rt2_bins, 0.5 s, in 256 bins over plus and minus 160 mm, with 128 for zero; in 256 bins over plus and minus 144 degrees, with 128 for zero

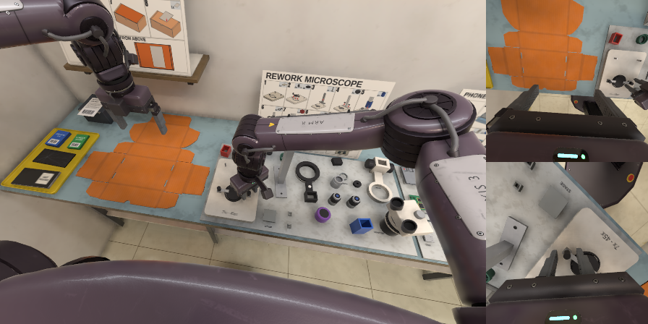R 428 43 50, 0 -1 -100, -70 71 -1, 37. L 474 353 264, 0 0 -100, -1 -100 0, 110. Base. Camera 127 14 665, 56 9 -82, 16 -99 0

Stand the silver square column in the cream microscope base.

0 129 126 150 128 128 129 159 128 128 128 128 128 128 0 128 128 128
